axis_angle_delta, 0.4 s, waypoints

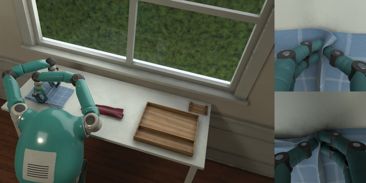R 396 230 18, 0 2 -100, 18 98 2, 0, tips 0 -11 145, 12 6 147, -12 5 147. L 583 199 19, 1 1 -100, -18 -98 -1, 1, tips 0 13 146, 12 -4 147, -12 -7 147. Base. Camera -901 -523 1403, 74 3 -67, 11 -99 8

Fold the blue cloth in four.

right position: 0.0 0.0 3.0; rotation: -0.94 0.31 0.18 0.3; thumb: 0.0 1.1 -0.5; index: 0.0 -0.9 -0.4; middle: 0.0 -0.9 -0.4
left position: 0.0 0.0 3.0; rotation: 0.51 0.86 -0.02 0.2; gripper: 0.0; thumb: 0.0 -1.3 -0.5; index: 0.0 1.0 -0.5; middle: 0.0 1.0 -0.4
base: 0.0 0.0 0.0
